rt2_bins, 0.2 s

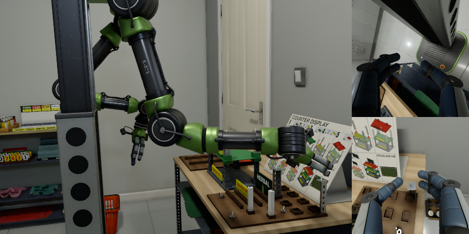R 640 -289 162, 82 17 -55, 20 -98 0, 29, tips 0 -23 145, 12 23 146, -12 23 146. L 76 130 125, -21 -64 -74, -24 77 -59, 40, tips 0 29 146, 12 -28 146, -12 -28 147. Base. Camera 19 -1122 474, 18 97 -14, 98 -19 -3

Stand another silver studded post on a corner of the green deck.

0 128 128 116 129 129 126 195 128 128 128 128 128 128 128 128 128 128 128 128 128 128 128 173 128 128 128 128 128 128 128 128 128 128 128 128
